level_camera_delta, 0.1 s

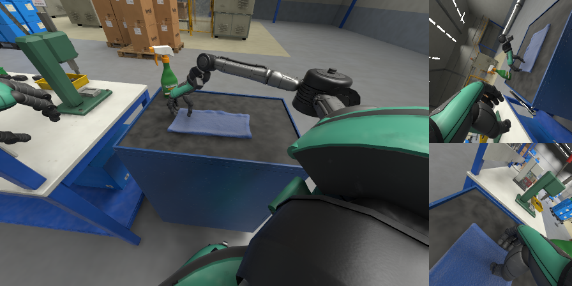R -117 353 505, 0 100 1, -100 0 7, 41, tips 15 19 125, 21 75 125, 4 75 125, -12 74 122, -27 76 110. L -333 193 216, -23 86 46, -50 31 -81, 41, tips 15 -19 124, 21 -74 125, 4 -75 125, -13 -75 122, -28 -77 109. Camera 385, 4 72 69, 100 -5 0

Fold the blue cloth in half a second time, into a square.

R500517493500499500500t500499500i500500501m500500500l500500500 L500500500500500500501t500501500i500500500m500500499r500500500l500500500
